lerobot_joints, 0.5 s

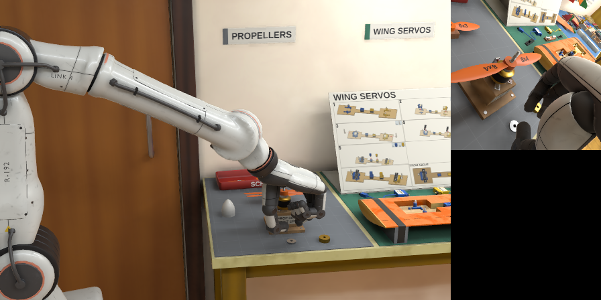R joints 0 -3 121 15 26 -37, 604 53 32, 7 0 -100, 97 23 7, 8, tips 25 46 154, 25 89 157, 9 61 106, -14 57 94, -30 55 85. Torso joints 360. Camera 189 -828 517, 27 92 -29, 96 -30 -3
{"j1.pos": 0.0, "j2.pos": -3.0, "j3.pos": 121.4, "j4.pos": 15.0, "j5.pos": 26.1, "j6.pos": -37.3, "grip.pos": 6, "thumb_x.pos": 24.6, "thumb_y.pos": 45.8, "thumb_z.pos": 154.5, "index_x.pos": 25.3, "index_y.pos": 88.5, "index_z.pos": 156.9, "middle_x.pos": 9.0, "middle_y.pos": 61.3, "middle_z.pos": 105.6, "ring_x.pos": -13.9, "ring_y.pos": 56.9, "ring_z.pos": 93.8, "little_x.pos": -30.3, "little_y.pos": 55.1, "little_z.pos": 84.7, "t1.pos": 359.9}

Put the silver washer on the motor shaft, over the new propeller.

{"j1.pos": -0.1, "j2.pos": -0.6, "j3.pos": 123.9, "j4.pos": 21.7, "j5.pos": 20.9, "j6.pos": -41.6, "grip.pos": 6, "thumb_x.pos": 24.8, "thumb_y.pos": 45.7, "thumb_z.pos": 154.8, "index_x.pos": 25.2, "index_y.pos": 88.4, "index_z.pos": 156.9, "middle_x.pos": 9.0, "middle_y.pos": 61.4, "middle_z.pos": 105.8, "ring_x.pos": -13.9, "ring_y.pos": 57.0, "ring_z.pos": 93.8, "little_x.pos": -30.0, "little_y.pos": 55.1, "little_z.pos": 84.8, "t1.pos": 359.9}
